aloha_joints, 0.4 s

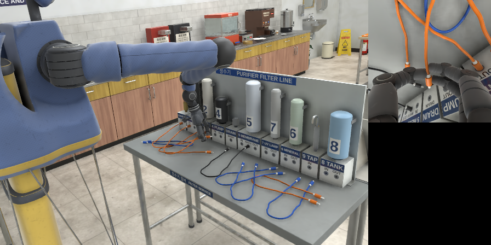R joints 88 17 -113 96 -73 -18 126, 774 -46 56, 21 -16 -97, 73 68 4, 4, tips 0 -16 158, 15 5 160, -15 15 160. Torso joints 858. Camera -226 -1322 788, 52 77 -36, 81 -59 -8
[1.538, 0.298, -1.979, 1.669, -1.278, -0.315, 2.208, 0.02, 0.000, -0.016, 0.158, 0.015, 0.005, 0.160, -0.015, 0.015, 0.160, 0.858]

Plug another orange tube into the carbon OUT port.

[1.545, 0.214, -1.957, 1.712, -1.187, -0.440, 1.869, 0.00, 0.000, -0.008, 0.154, 0.015, -0.002, 0.156, -0.015, 0.007, 0.157, 0.858]
